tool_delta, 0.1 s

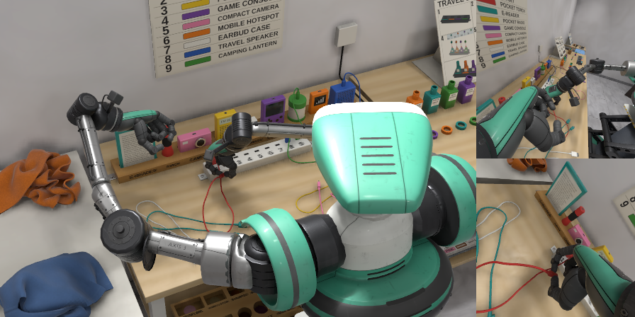R -30 1244 1301, 19 98 -6, -67 17 72, 0, tips 17 34 107, 25 52 109, 7 45 63, -10 43 57, -22 42 51. L -162 1044 1190, 63 68 -37, -51 0 -86, 12, tips 17 -28 106, 18 -66 108, 6 -43 75, -10 -40 67, -21 -39 60. Base. Camera 1324, 0 67 74, 100 -1 0

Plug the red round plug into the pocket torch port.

R489476491518525503500t501508495i496490494m500500499r500499499l500500500 L519479521500500500499t500500500i500500500m500500500r500500500l500500500 B500500500
